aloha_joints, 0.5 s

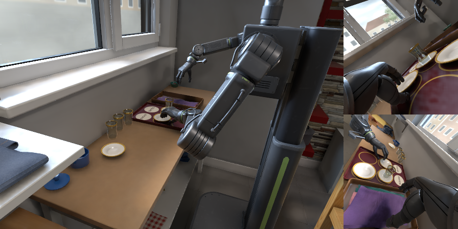R joints 76 85 -93 110 108 -44 -43, 436 -332 151, 0 0 -100, 57 82 0, 70, tips 13 -2 105, 20 80 106, 6 81 105, -8 34 55, -18 33 50. L joints 27 29 -84 107 -48 -54 89, 428 -35 31, 56 -26 -79, -71 33 -62, 27, tips 13 -19 105, 17 -59 105, 4 -60 105, -10 -60 102, -23 -62 92. Torso joints 745. Base. Camera 107 874 514, 28 -86 -43, -94 -34 5
[0.470, 0.509, -1.474, 1.876, -0.831, -0.943, 1.558, 0.34, 0.013, -0.019, 0.105, 0.017, -0.059, 0.105, 0.004, -0.060, 0.105, -0.010, -0.060, 0.102, -0.023, -0.062, 0.092, 1.332, 1.482, -1.629, 1.913, 1.887, -0.764, -0.748, 0.87, 0.013, -0.002, 0.105, 0.020, 0.080, 0.106, 0.006, 0.081, 0.105, -0.008, 0.034, 0.055, -0.018, 0.033, 0.050, 0.745, 0.000, 0.000, 0.000]

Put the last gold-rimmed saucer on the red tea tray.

[0.471, 0.520, -1.472, 1.908, -0.815, -0.955, 1.537, 0.38, 0.013, -0.017, 0.104, 0.017, -0.061, 0.105, 0.004, -0.062, 0.105, -0.010, -0.062, 0.102, -0.023, -0.063, 0.092, 1.331, 1.482, -1.629, 1.913, 1.887, -0.764, -0.748, 0.86, 0.013, -0.002, 0.105, 0.020, 0.080, 0.106, 0.006, 0.080, 0.105, -0.008, 0.034, 0.055, -0.018, 0.033, 0.050, 0.745, 0.000, 0.000, 0.000]
